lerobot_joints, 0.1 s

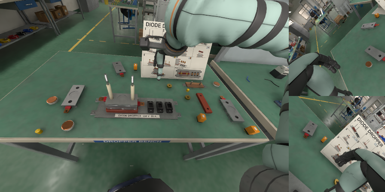R joints 126 78 -79 124 118 -111 126, 510 -182 187, 0 1 -100, 96 -29 0, 72, tips 12 -3 105, 20 81 106, 6 82 105. L joints 125 107 -64 102 143 -109 54, 469 372 321, 0 -1 -100, -98 21 0, 53, tips 13 -7 104, 20 -72 105, 6 -72 105. Torso joints 118. Base. Camera 236 -27 394, 60 -26 -76, -29 -95 9
{"right_j1.pos": 126.5, "right_j2.pos": 77.8, "right_j3.pos": -79.1, "right_j4.pos": 124.0, "right_j5.pos": 118.0, "right_j6.pos": -110.6, "right_j7.pos": 126.1, "right_grip.pos": 89, "right_thumb_x.pos": 12.4, "right_thumb_y.pos": -2.7, "right_thumb_z.pos": 104.6, "right_index_x.pos": 19.7, "right_index_y.pos": 81.3, "right_index_z.pos": 105.6, "right_middle_x.pos": 5.7, "right_middle_y.pos": 81.6, "right_middle_z.pos": 105.4, "left_j1.pos": 125.1, "left_j2.pos": 107.0, "left_j3.pos": -63.7, "left_j4.pos": 102.3, "left_j5.pos": 142.7, "left_j6.pos": -109.5, "left_j7.pos": 53.6, "left_grip.pos": 66, "left_thumb_x.pos": 12.6, "left_thumb_y.pos": -6.8, "left_thumb_z.pos": 104.4, "left_index_x.pos": 20.3, "left_index_y.pos": -72.3, "left_index_z.pos": 105.5, "left_middle_x.pos": 5.7, "left_middle_y.pos": -72.4, "left_middle_z.pos": 105.3, "t1.pos": 118.2, "forward.pos": 0.0, "left.pos": 0.0, "turn_left.pos": 0.0}

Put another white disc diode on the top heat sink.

{"right_j1.pos": 120.9, "right_j2.pos": 87.1, "right_j3.pos": -77.0, "right_j4.pos": 125.6, "right_j5.pos": 113.9, "right_j6.pos": -106.3, "right_j7.pos": 116.3, "right_grip.pos": 89, "right_thumb_x.pos": 12.3, "right_thumb_y.pos": -2.7, "right_thumb_z.pos": 104.6, "right_index_x.pos": 19.6, "right_index_y.pos": 81.3, "right_index_z.pos": 105.6, "right_middle_x.pos": 5.7, "right_middle_y.pos": 81.7, "right_middle_z.pos": 105.4, "left_j1.pos": 125.1, "left_j2.pos": 107.0, "left_j3.pos": -63.7, "left_j4.pos": 102.3, "left_j5.pos": 142.7, "left_j6.pos": -109.5, "left_j7.pos": 53.6, "left_grip.pos": 66, "left_thumb_x.pos": 13.2, "left_thumb_y.pos": -6.8, "left_thumb_z.pos": 104.4, "left_index_x.pos": 20.3, "left_index_y.pos": -72.7, "left_index_z.pos": 105.5, "left_middle_x.pos": 5.7, "left_middle_y.pos": -73.2, "left_middle_z.pos": 105.3, "t1.pos": 118.3, "forward.pos": 0.0, "left.pos": 0.0, "turn_left.pos": 0.0}
